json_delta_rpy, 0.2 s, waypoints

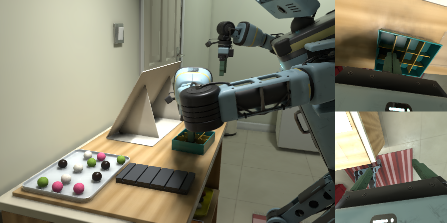R 402 -459 215, -1 -1 -100, 0 -100 1, 110. L 444 85 54, 0 0 -100, -14 -99 0, 1. Base. Camera 261 1066 423, 26 -93 -27, -96 -27 2

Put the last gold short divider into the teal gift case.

{"right": {"position": {"x": 0.0, "y": -0.1, "z": 0.0}}, "left": {"position": {"x": -0.1, "y": 0.0, "z": -5.6}, "rotation": {"roll": 0.0, "pitch": 0.0, "yaw": -0.1}, "grip": 0.00}}
